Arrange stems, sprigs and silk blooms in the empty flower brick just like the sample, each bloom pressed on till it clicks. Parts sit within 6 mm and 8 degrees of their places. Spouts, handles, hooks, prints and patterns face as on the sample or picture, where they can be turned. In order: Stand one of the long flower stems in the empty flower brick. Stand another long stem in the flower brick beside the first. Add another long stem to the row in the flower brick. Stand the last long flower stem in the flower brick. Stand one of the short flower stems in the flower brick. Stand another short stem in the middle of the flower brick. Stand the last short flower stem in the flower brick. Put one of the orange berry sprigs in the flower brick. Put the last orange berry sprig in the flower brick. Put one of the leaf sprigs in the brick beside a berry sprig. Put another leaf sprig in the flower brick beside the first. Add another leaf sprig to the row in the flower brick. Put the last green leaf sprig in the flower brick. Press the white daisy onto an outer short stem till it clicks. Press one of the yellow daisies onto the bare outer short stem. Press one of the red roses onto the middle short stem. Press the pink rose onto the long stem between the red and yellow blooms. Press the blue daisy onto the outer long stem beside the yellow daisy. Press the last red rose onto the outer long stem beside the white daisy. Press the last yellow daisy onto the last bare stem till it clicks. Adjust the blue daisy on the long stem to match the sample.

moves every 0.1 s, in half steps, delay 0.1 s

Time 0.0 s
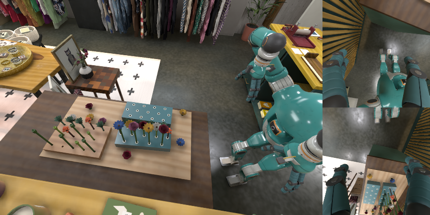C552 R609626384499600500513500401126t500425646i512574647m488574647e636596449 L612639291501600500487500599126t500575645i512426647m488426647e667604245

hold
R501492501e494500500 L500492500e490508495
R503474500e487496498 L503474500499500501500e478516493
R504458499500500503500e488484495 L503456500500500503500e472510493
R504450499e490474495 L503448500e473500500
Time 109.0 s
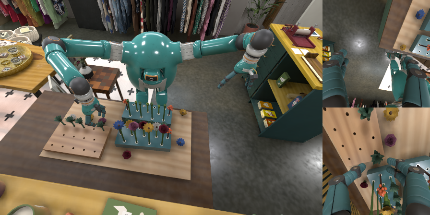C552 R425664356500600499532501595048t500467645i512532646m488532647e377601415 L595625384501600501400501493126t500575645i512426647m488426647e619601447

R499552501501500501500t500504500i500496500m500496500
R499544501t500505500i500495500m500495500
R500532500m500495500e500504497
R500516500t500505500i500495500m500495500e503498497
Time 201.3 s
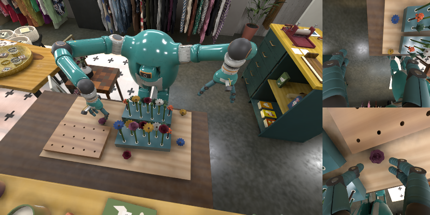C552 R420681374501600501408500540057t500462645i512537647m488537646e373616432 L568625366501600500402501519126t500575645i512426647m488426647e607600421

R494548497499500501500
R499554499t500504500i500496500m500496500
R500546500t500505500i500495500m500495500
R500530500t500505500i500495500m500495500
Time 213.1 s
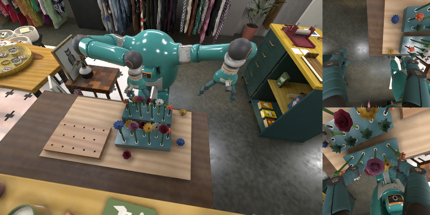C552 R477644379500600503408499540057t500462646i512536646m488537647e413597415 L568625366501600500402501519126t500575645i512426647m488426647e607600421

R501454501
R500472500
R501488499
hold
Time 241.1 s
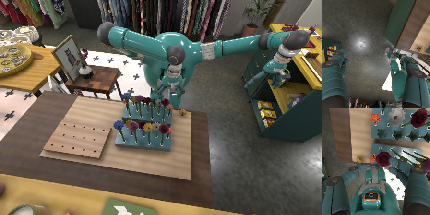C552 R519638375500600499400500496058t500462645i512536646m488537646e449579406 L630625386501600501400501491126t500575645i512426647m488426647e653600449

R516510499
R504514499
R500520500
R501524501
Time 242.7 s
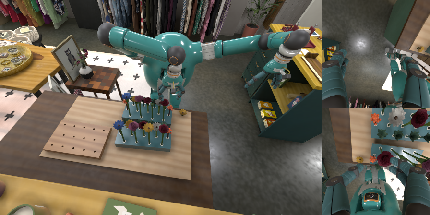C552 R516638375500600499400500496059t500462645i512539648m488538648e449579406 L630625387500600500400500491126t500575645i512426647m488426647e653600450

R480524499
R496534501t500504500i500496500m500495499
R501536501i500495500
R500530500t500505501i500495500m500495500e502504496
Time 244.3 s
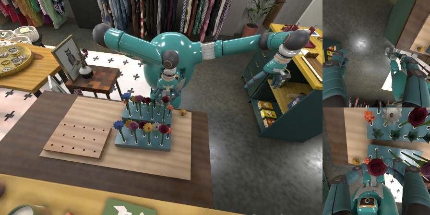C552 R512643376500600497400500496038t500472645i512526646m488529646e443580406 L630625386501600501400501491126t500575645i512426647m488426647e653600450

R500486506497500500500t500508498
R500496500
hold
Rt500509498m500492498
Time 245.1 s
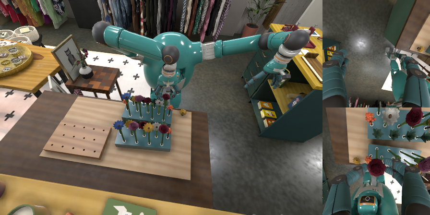C552 R513640377500600495400500496035t500473645i512524646m488527646e443579408 L630625386501600501400501491126t500575645i512426647m488426647e653600450

R494534484508500500500t500502500i500498500m500498500
R496528487t500499500i500501500m500501500
R497518494503500500500t500498500i500502500m500502500
R499506499t500497500i500504500m500504500
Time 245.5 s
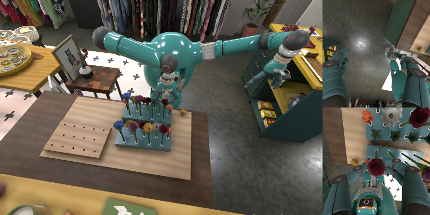C552 R511646374501600500400501496036t500472645i512524646m488527646e443583404 L630625386501600501400501491126t500575645i512426647m488426647e653600449

Rt500496500i500505500m500504500
Rt500491500i500510500m500508500
Rt500493500i500509500
R499498501t500495500
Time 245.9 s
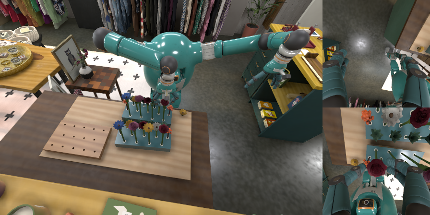C552 R511647374500600501400500496050t500465645i512532646m488533646e443583404 L630625386500600501400501491126t500575645i512426647m488426647e653600450

R499482501e502488509
R504464502500498500500
R528452516500490500500i500501500
R554452533500480500500
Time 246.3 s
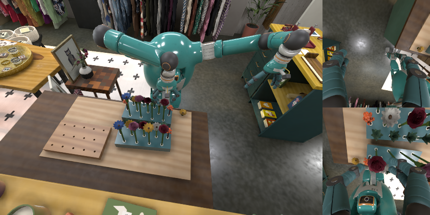C552 R511643374500600501400500495057t500463645i512536646m488536646e444581405 L630625386501600501400501491126t500575645i512426647m488426647e653600450

R569470543499470501500
R574498544497466500500
R565528536499464499500e549502488
R552550528501464499500e542510484
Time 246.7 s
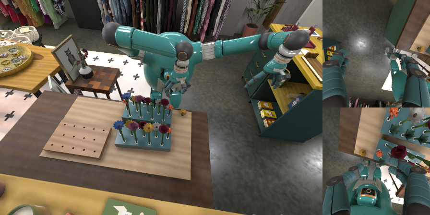C552 R527638383500600500404500472057t500462645i512537646m488537646e454578405 L630625387501600501400501491126t500575645i512426647m488426647e653600450

R541560522500464500500
R534564520499464499500
R530570519501464499500
R529572517500464500500
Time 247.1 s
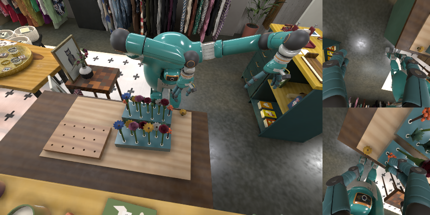C552 R536652388500600500416500446057t500462645i512537646m488537646e462582401 L630625386501600501400501491126t500575645i512426647m488426647e653600450

R529576517499464499500e532530479
R527580518499464499500e532532479
R526582517500468500500e535540476
R525578515500474500500e534536481
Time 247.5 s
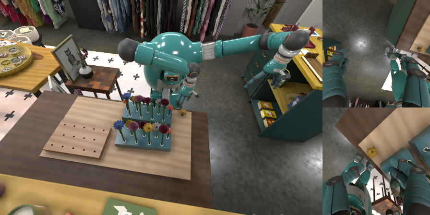C552 R542667392500600500431500428057t500462645i512537646m488537646e469589395 L630625386501600501400501491126t500575645i512426647m488426647e653600449

R515562511499484499500
R508536506499492499500
R503518503
hold
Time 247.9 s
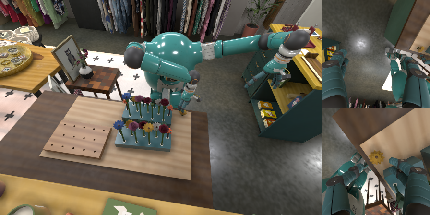C552 R545680394500600499442500419057t500462645i512537646m488537646e475596392 L630625386501600501400501491126t500575645i512426647m488426647e653600449

hold
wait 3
R497516500
R497534500
R499548501
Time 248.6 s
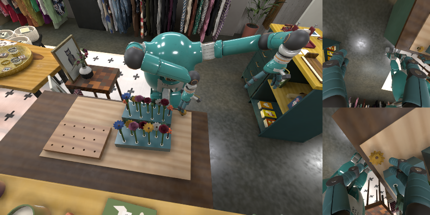C552 R545682394501600499442500419057t500462645i512537646m488537646e475597392 L630625387500600501400501491126t500575645i512426647m488426647e653600449

R500554500t500504500i500496500m500496500
R500546500t500505500i500495500m500495500
R500530500
R500514500t500505500i500495500m500495500
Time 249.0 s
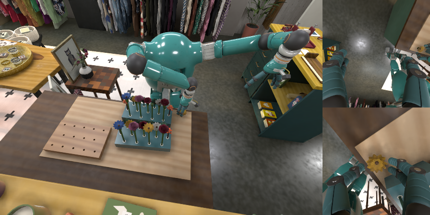C552 R545691394500600499442500419054t500464645i512535646m488535646e477602389 L630625386501600501400501491126t500575645i512426647m488426647e653600449

R500506500t500504500i500495500m500495500
Rt500504500i500495500m500495500
Rt500499500i500500501m500495500
Rt500500501m500501500
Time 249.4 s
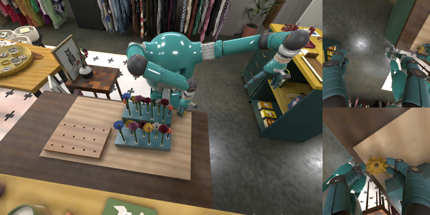C552 R545694394500600499442500419043t500469645i512530647m488529646e478603389 L630625386501600501400501491126t500575645i512426647m488426647e653600449

Rt500505499i500496499m500498499
Rt500511498i500492498m500493499
Rt500514496i500489497m500490498
hold
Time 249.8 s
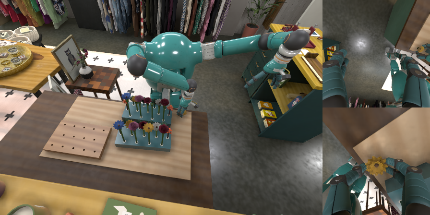C552 R545694394501600499442500419041t500471645i512529647m488528646e478603389 L630625386500600501400501491126t500575645i512426647m488426647e653600449

Rt500513497i500489498m500489498
R500496500
R500482500e494484505
R499464501e495476510
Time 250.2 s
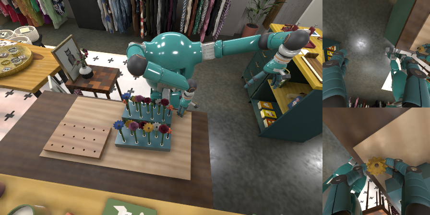C552 R545694394501600499442500419037t500473645i512527646m488526646e478603389 L630625386501600501400501491126t500575645i512426647m488426647e653600449

R491438502e478466512
R483416505e465456518
R473404506e459450523
R464408508e449454524
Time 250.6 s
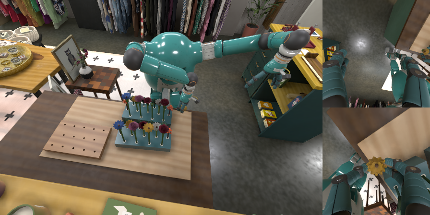C552 R543681395501600499442500419035t500474645i512526646m488525646e473595392 L630625386500600500400500491126t500575645i512426647m488426647e653600450

R459408508e441456527
R452410506
R446416500t500512496i500490497m500489497
R442420496
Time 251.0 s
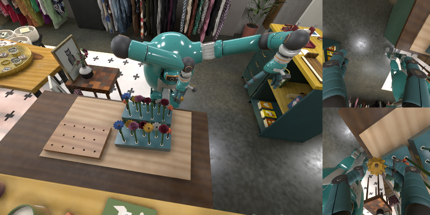C552 R534661396501600499442500419034t500474645i512526646m488525646e460586398 L630625386500600501400500491126t500575645i512426647m488426647e653600450

R435424488
R433430480e435488529
R428438468e436494528
R424448461e439502525
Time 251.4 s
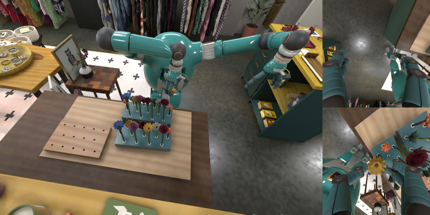C552 R520644394501600499442500419033t500475645i512525646m488524646e445582404 L630625386500600501400500491126t500575645i512426647m488426647e653600450

R422460455e441510521
R419476449501500501500e445518517
R423494454e450520516
R432512464
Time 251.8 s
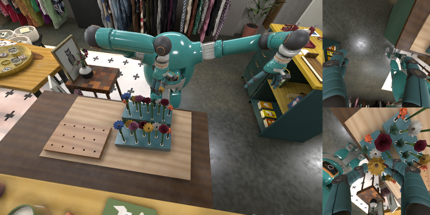C552 R505635386501600499442500419032t500475645i512525646m488524646e432584409 L630625386500600501400500491126t500575645i512426647m488426647e653600450

R457516479
R479522492500500500500
hold
R500506500
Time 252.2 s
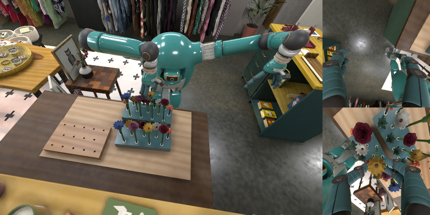C552 R492638379501600500442500419032t500475645i512525646m488524646e425589411 L630625386500600501400501491126t500575645i512426647m488426647e653600449

hold
hold
hold
R507508496
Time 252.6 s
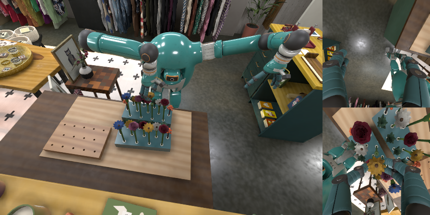C552 R492639379501600500442500419032t500475645i512525646m488524646e424589411 L630625386500600501400501491126t500575645i512426647m488426647e653600449

R513520491
R513528491
R507530493
R503524497
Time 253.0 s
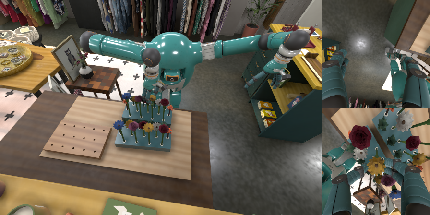C552 R494642377501600500442500419032t500475645i512525646m488524646e426590408 L630625386501600501400501491126t500575645i512426647m488426647e653600449

R500516500
R500508500
R500504500t500511497i500492499
hold
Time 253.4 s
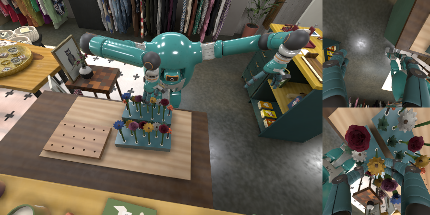C552 R495646377501600500442500419032t500475645i512525646m488524646e426591408 L630625386501600501400501491126t500575645i512426647m488426647e653600449

hold
hold
Rt500506499i500496499m500495499
R501502501t500500499i500500499m500499500
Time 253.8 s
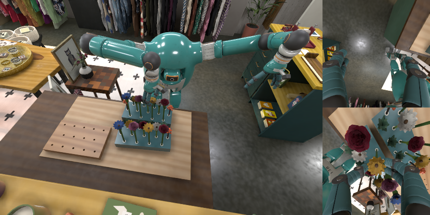C552 R495646377501600500442500419032t500475645i512525647m488524646e426591408 L630625386501600501400501491126t500575645i512426647m488426647e653600449

Rt500499500i500502500m500502500
Rt500498500i500503500m500503500
Rt500497500i500504500m500504500
Rt500492500i500508500m500509500
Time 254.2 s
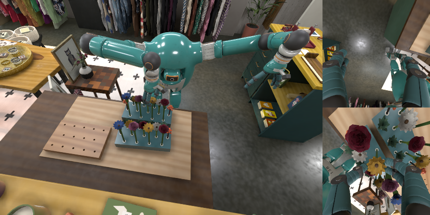C552 R495647377501600500442500419037t500472645i512527646m488526646e426591407 L630625386501600501400501491126t500575645i512426647m488426647e653600449

Rt500490500i500509500m500510500
R500498500
R500480500
R503464503e508484506
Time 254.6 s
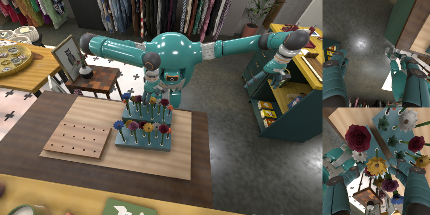C552 R495646377501600500442500419056t500463645i512536647m488536646e426591407 L630625386501600501400501491126t500575645i512426647m488426647e653600449

R513470518e511478509
R525484534
R525496534
R520504525
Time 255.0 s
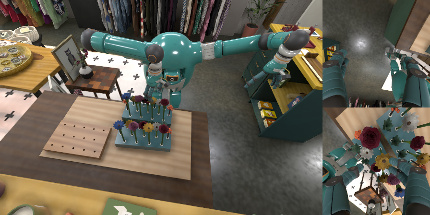C552 R498641381501600500442500419058t500462645i512537646m488537646e428588409 L630625386501600501400501491126t500575645i512426647m488426647e653600449

R509510513
R503514506
R501520501
R501524501
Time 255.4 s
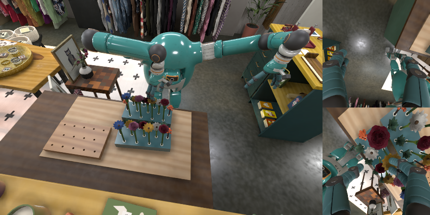C552 R500643385501600499442500419058t500462645i512536646m488537646e429587408 L630625386501600501400501491126t500575645i512426647m488426647e653600449

R500528503t500500501m500501501
R500534503i500502501
R499534501
R497530500i500503502m500503503
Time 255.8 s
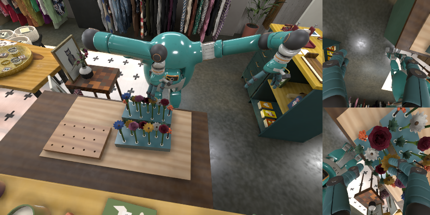C552 R501644385500600496442497419056t500462646i512535645m488535644e429587408 L630625387500600501400500491126t500575645i512426647m488426647e653600450

R494516497i500504503
R492502494i500505503m500504504
R495492494m500504503
R496486496
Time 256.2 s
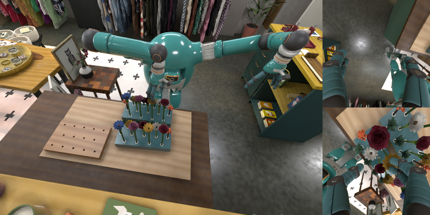C552 R500643384499600498442498419060t500462646i512539647m488539647e429587408 L630626386501600501400501491126t500575645i512426647m488426647e653600449

R488488484i500499500m500500501
R478494469i500498499m500498499e491504502
R474502465e490504504
R479508471t500504499i500496499m500496498
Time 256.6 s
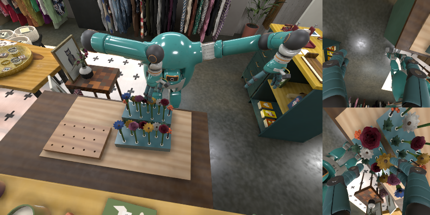C552 R497641380501600500442500419059t500462646i512538647m488538648e428588408 L630625387500600500400501491126t500575645i512426647m488426647e653600449

R488526484t500505500i500495500m500494499
R497536497t500505500i500495500
R500526500t500505500i500495500m500495500
Rt500505500i500495500m500495500
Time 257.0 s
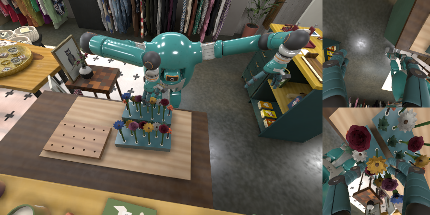C552 R495646377501600500442500419049t500467646i512533647m488533647e426590408 L630625386500600501400501491126t500575645i512426647m488426647e653600449

Rt500505500i500495500m500495500
Rt500505500i500495500m500495500
Rt500501500i500499500m500499500
Rt500505499i500497499m500497499
Rt500508497i500494498m500494498
Rt500511497i500492498m500492498
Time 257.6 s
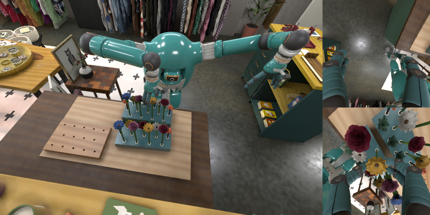C552 R495647377501600500442500419041t500471646i512529647m488529647e426591408 L630625386500600501400501491126t500575645i512426647m488426647e653600449

R497486503499500499500
R493472507496500496500i500492499
R493468507496500496500
R491474505497500497500m500493499
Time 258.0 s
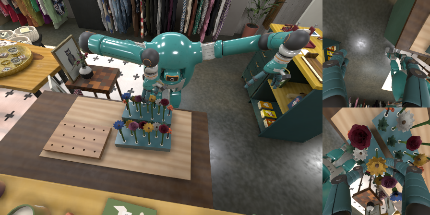C552 R494644378502600498442500419038t500473645i512528646m488528646e424590409 L630625386500600501400501491126t500575645i512426647m488426647e653600449

R496486501
hold
R500500500
Rt500510497i500493498m500493498
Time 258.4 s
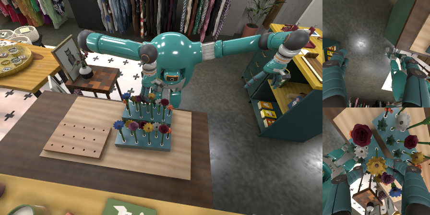C552 R493640378503600497442499419036t500473645i512527647m488527646e423590411 L630625386500600501400501491126t500575645i512426647m488426647e653600449

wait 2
R504514496501500501500
R507528493501500504500t500507499i500495499m500495499
R507534493503500506500t500502500i500498500m500498500
R504530496501500504500t500499500i500501500m500501500
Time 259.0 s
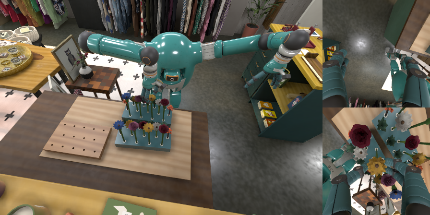C552 R494643378502600497442499419035t500474645i512526646m488526646e424590409 L630625386501600501400501491126t500575645i512426647m488426647e653600449

R502518496t500498500i500502500m500502500
Rt500497500i500504500m500504500e504494502
Rt500496500i500505500m500505500
R500500500t500491500i500508500m500508500
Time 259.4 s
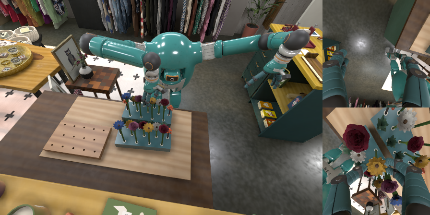C552 R494647377500600498442498419040t500472645i512529646m488529646e426591408 L630625386501600501400501491126t500575645i512426647m488426647e653600449

hold
R499498499t500494500
R499482499
R500460500t500496500i500504500m500504500
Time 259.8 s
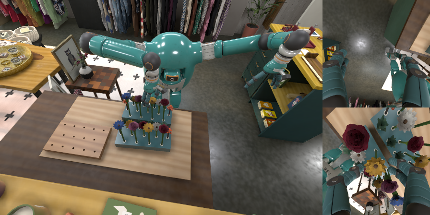C552 R494647377500600498442498419055t500463645i512536646m488536646e426591408 L630625386501600501400501491126t500575645i512426647m488426647e653600449

R501432501t500488500i500512500m500512500
R501410501t500484500i500516500m500516500
R504404502e522466512
R507414502t500493500
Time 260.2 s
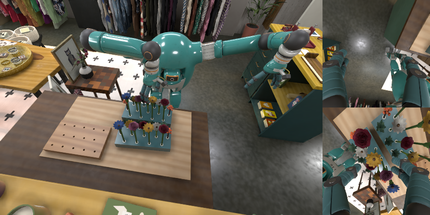C552 R494636377500600498442498419070t500456645i512543647m488543646e427587410 L630625386501600501400501491126t500575645i512426647m488426647e653600449

R507440502m500503500
R507466502
R504484502
R501494501
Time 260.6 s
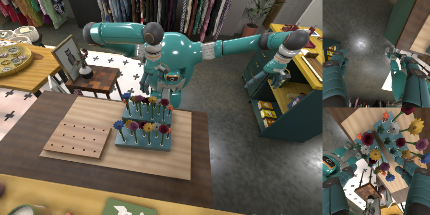C552 R496619377500600498442499419089t500446645i512552646m488553646e432582411 L630625386501600501400501491126t500575645i512426647m488426647e653600450

hold
hold
hold
R499516501501498501500t500511500i500491500m500491500
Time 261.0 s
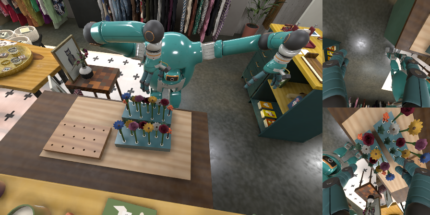C552 R496618378500600498442498419089t500446645i512552646m488553646e432582411 L630625386501600501400501491126t500575645i512426647m488426647e653600450

R498534504501494501500t500514500i500488500m500488500
R494552505501490499500i500488500m500488500
R494560508501488499500i500495500m500495500e479520497
R497550506501492499500i500495500m500495500e486514499
